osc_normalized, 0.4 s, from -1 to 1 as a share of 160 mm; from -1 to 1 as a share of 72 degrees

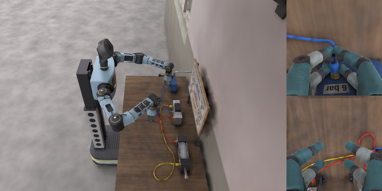R 410 -300 1041, -8 1 -100, 7 100 0, 36, tips 19 -26 131, 19 26 131, -19 26 131, -19 -26 131. L 584 218 911, -2 0 -100, 11 99 0, 0, tips 19 5 131, 19 -9 132, -19 -12 130, -19 14 131. Base. Camera 345 -1311 2342, 1 69 -72, 100 1 1

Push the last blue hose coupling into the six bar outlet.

[0.005, 0.000, -0.002, 0.000, 0.000, 0.000, 0.35, 0.000, 0.000, 0.000, 0.000, 0.000, 0.000, 0.000, 0.000, 0.000, 0.000, 0.000, 0.000, -0.047, 0.001, -0.005, 0.000, 0.000, 0.000, 1.00, 0.000, 0.000, 0.000, 0.000, 0.000, 0.000, 0.000, 0.000, 0.000, 0.000, 0.000, 0.000, 0.000, 0.000, 0.000]
